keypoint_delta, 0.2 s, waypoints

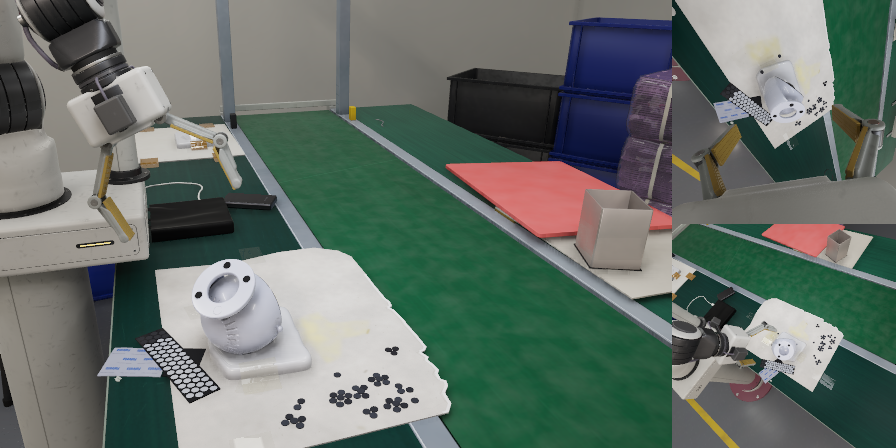R -193 279 694, 43 90 -5, 90 -42 13, 144. Camera 481, 0 39 92, 100 -1 0

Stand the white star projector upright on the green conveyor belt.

R523504513523500484513476464
